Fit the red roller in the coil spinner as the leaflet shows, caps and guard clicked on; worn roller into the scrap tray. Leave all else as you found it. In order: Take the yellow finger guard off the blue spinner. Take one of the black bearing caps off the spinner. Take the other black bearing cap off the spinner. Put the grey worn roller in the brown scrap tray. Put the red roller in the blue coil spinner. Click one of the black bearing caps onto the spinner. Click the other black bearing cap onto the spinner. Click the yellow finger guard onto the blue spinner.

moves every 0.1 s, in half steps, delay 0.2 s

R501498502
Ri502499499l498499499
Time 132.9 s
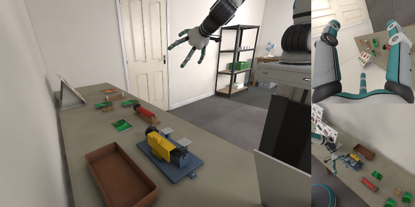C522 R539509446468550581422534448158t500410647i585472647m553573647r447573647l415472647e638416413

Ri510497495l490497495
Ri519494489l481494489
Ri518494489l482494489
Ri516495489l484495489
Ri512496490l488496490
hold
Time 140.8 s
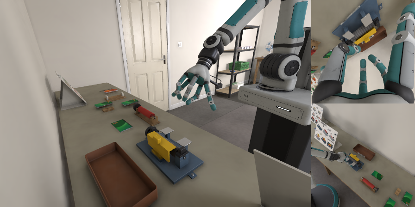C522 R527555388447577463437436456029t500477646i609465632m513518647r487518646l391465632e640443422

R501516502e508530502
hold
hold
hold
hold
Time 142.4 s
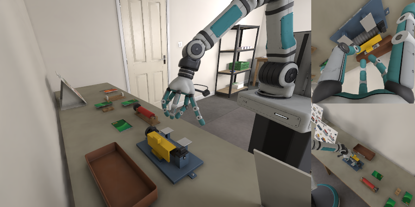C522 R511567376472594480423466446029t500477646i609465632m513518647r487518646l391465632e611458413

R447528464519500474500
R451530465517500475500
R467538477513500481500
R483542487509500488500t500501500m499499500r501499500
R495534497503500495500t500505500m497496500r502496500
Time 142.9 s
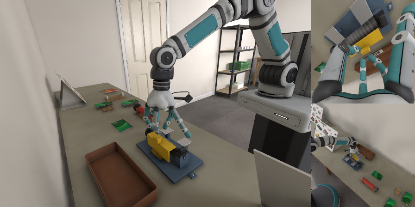C522 R499575367494600496418493443029t500477646i609465632m513518647r487518646l391465632e590471403

R500524500
R501512502t500505500m497496500r503496500
Rt500505500m497496500r503496500
Rt500505500m497496500r503496500
Rt500505500m499499500r502498500
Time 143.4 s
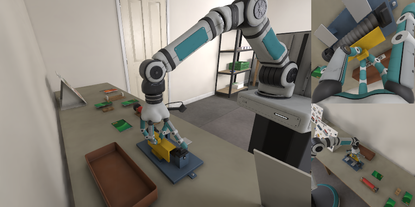C522 R497583365500600500418500443020t500482647i609465632m510514647r489515647l391465632e583478399

Rt500507496i503499497m496494496r504495496l497499497
Rt500520486i501500499m489484487r511484488l499500499
R500496502t500530475i498501502m482475478r517476478l502501502
R500482502t500532473i495502504m482474476r518474477l505502504
R501464502500502502500i494502504l506502504
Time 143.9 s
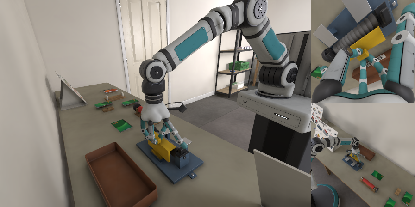C522 R497583365500600500418500443014t500486646i609465633m509513646r491513646l391465633e583478399

R504446501500510500500i494501504m484474478r516474478l506501504
R508438500500520500500i494502504m485474478l506502504
R516432494500528500500i493502504m487473479r513474479l507502504
R528432488500534500500
R542440480500536500500i493502504m488473479l507502504
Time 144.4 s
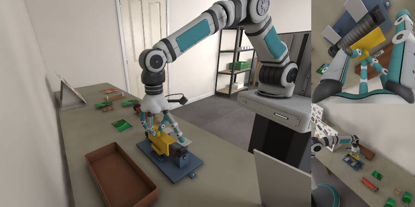C522 R498571365500600500412500452011t500487645i600467639m505512645r494512645l400467639e588473401

R554452474500534500500i493502504r512473479l507502504
R561468470500534500500t500518485i494502503m485482482r515483483l506502503
R566482469499534498500
R568496468499534498500t500489509i522493485m501505505r499505505l478493485
R568506468500534500500t500491508m500503504r500504504
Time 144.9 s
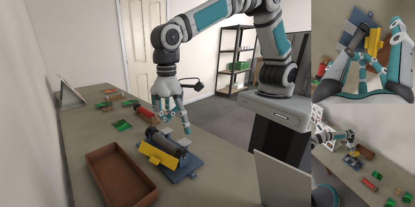C522 R509559359499600500402499480000t500498638i591470644m506505642r494505642l409470644e597467401

R566516467500534500500t500493507r500502504
R564522469500536500500t500500502m497498501r503499501
R559530472498534500500t500504500r503497500
R537522485499520498500t500505500m496495501r505495501
Rt500504500m495495501r505495501
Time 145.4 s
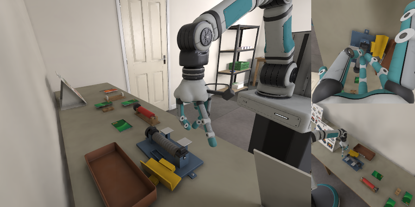C522 R528563348499600500401499516005t500490647i612463630m507508647r493508647l388463630e608461400

R501498502500502500500t500513492i498501502m490488491r510489491l502501502
Rt500526480i495502504m481476481r518478479l505501504
Rt500527479i494502505m480475480r519478479l506502505
Rt500521485i495502505m483480486r516482485l505502505
R496500501500496500500t500515488i498500502m486485488r512487488l502501502
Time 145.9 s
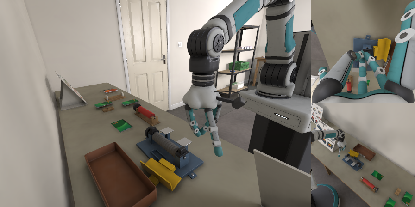C522 R531565347500600500402500522000t500496645i610465632m506504649r494504648l390464632e609461399

R488502499500490500500t500502495i502499498m495497494r505497494l498499498
R476508496502482499500t500490500i505498495m504510499r497509499l495498495
R465516491505474497500t500487501i506498495m505512498r496511499l494498495
R457522489505468497500m504510499
R455524489504466499500t500494502r497505501
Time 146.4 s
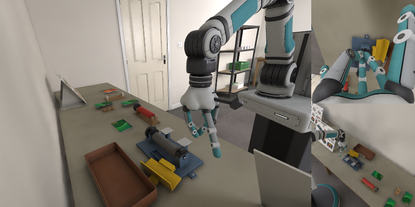C522 R528566346500600501401500515000t500493644i608465633m506505648r493505647l392465633e606463398

R455524491504464499500
R455526489504464499500
R455526489504464499500t500501500m500500499r500499500
R455528489504464499500
R455528489505464497500m499499500
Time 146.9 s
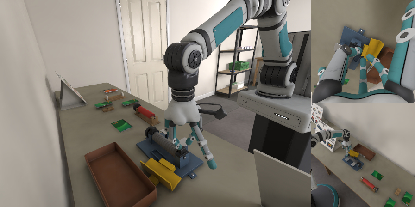C522 R516573343502600506402503483020t500482647i613463629m510514647r489515647l387463629e594473391

R457530489505464497500t500501500r501499499
R457530489504464499500
R457530489504464499500
R461530490504466499500
R467530494504468499500
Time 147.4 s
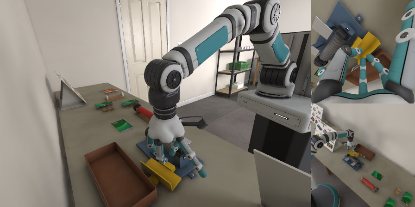C522 R504582339501599512413507451017t500484646i613463629m510514647r490513647l387463629e584486385

R476524496502476499500
R486516497502484500500
R494508499500492500500
R500502502500496500500
hold
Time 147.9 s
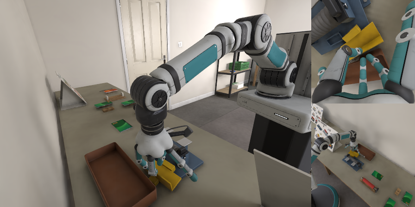C522 R495589337500599515429511431016t500484646i613463629m509513647r490513646l387463629e578497381

hold
hold
R501510502498500501500
R503522505496498501500
R502526507
